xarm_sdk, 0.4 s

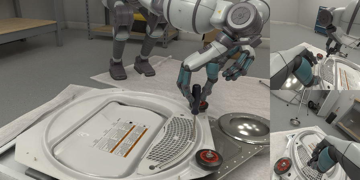R 955 -99 272, 1 1 -100, -36 -93 -1, 14, tips 21 40 153, 33 76 154, 8 73 154. L 825 96 283, -7 -71 -70, -100 9 0, 46, tips 21 -25 153, 34 -91 155, 9 -92 154. Camera 1542 -504 600, -86 30 -41, 33 94 0
right.set_servo_cartesian([954.9, -99.1, 271.6, -179.3, -0.2, -21.3])
right.set_gripper_position(101)
right.move_thumb(20.8, 40.1, 152.9)
right.move_index(33.5, 75.9, 154.0)
right.move_middle(8.0, 73.3, 153.9)
left.set_servo_cartesian([824.7, 96.3, 283.0, 179.9, -45.3, -95.3])
left.set_gripper_position(332)
left.move_thumb(21.4, -24.6, 153.2)
left.move_index(33.8, -91.2, 154.5)
left.move_middle(9.3, -91.7, 154.2)

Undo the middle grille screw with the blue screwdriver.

right.set_servo_cartesian([956.4, -97.9, 269.1, -179.3, -0.2, -21.3])
right.set_gripper_position(2)
right.move_thumb(22.6, 58.9, 147.0)
right.move_index(30.5, 62.0, 149.2)
right.move_middle(9.0, 66.8, 151.7)
left.set_servo_cartesian([824.6, 96.2, 283.0, 179.9, -45.3, -95.3])
left.set_gripper_position(335)
left.move_thumb(21.6, -24.1, 153.3)
left.move_index(33.8, -91.3, 154.5)
left.move_middle(9.4, -91.8, 154.2)
